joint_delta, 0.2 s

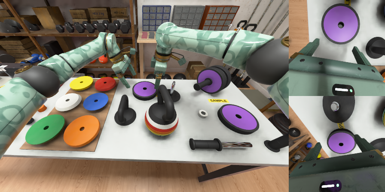R joints 115 7 -103 60 131 -95 -3, 634 -35 107, 14 6 -99, -98 12 -13, 107. L joints 98 20 -77 51 -111 102 -100, 658 114 80, -1 -41 -91, -99 14 -5, 107. Torso joints 243. Base. Head 4 45. Camera 189 6 419, 71 5 -71, 7 -100 0

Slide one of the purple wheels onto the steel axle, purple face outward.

R467469502424527470478500 L500501500502500500501500 B500500500
